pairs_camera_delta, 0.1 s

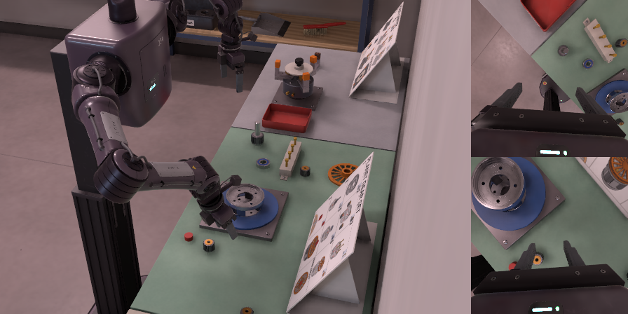R -26 205 1776, 28 64 71, 62 45 -65, 56. L -14 -262 2146, 1 81 58, 45 52 -73, 110. Base. Camera 1289, -2 -81 -58

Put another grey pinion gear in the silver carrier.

R: position x=+10 y=+33 z=-44 rotation rx=-0.1 ry=-3.3 rz=-2.3 | L: position x=+0 y=+0 z=+0 | base forward=+0 left=+0 turn_left=+0.0
